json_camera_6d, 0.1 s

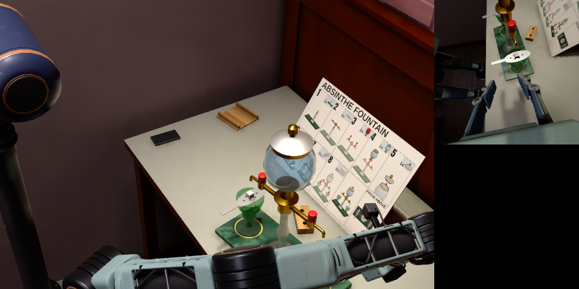R 258 263 1302, -34 39 86, 78 -39 49, 60. Base. Camera 1222, 0 -77 -63
{"arm": {"position": [0.258, 0.263, 1.302], "rotation": [-0.528, -0.832, 0.171, 0.779, -0.394, 0.487], "gripper": 0.060}, "base": [0.000, 0.000, 0.000]}

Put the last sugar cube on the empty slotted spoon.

{"done": true}
